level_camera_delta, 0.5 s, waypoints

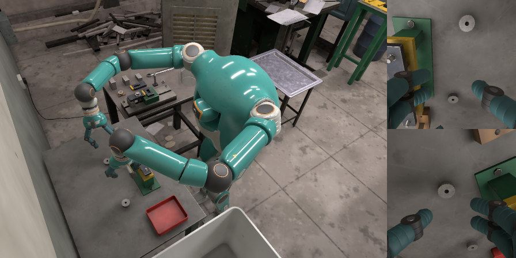R -331 926 733, 17 95 -26, 97 -11 23, 42, tips 0 -30 146, 12 29 147, -12 29 147. L -210 869 562, -14 97 18, -83 -1 -55, 45, tips 0 31 146, 12 -31 147, -12 -30 147. Base. Camera 1033, 4 74 67, 100 -5 0

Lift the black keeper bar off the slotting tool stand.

R496457523490564457501t500500500i500500500m500500500 L526507592481500487499t500500500i500500500m500499500 B501500500
